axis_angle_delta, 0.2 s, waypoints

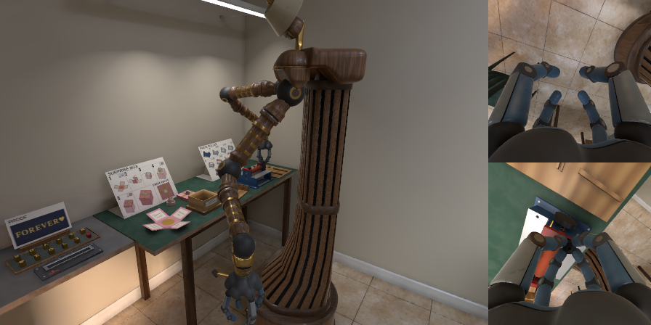R 204 -648 154, 0 0 -100, -67 75 -1, 20, tips 0 -20 178, 19 0 178, 0 20 178, -20 -1 178. L 257 738 -2, 0 0 -100, 52 -86 0, 59, tips 0 40 179, 39 0 179, 0 -39 179, -39 0 179. Base. Camera 190 1549 826, 8 -95 -30, -100 -8 0

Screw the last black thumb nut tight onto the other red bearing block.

right position: 0.0 0.1 0.2; rotation: 0.01 0.00 -1.00 26.5; gripper: 0.5; thumb: 0.0 1.4 -0.8; index: -1.8 0.2 -1.0; middle: -0.1 -1.9 -1.1; ring: 1.9 0.0 -1.1
left position: 0.0 0.0 0.0; rotation: 1.00 0.07 -0.02 0.1; gripper: 5.9; thumb: 0.0 0.0 0.0; index: 0.1 0.0 0.0; middle: 0.0 0.0 0.0; ring: 0.0 0.0 0.0
base: 0.0 0.0 0.0
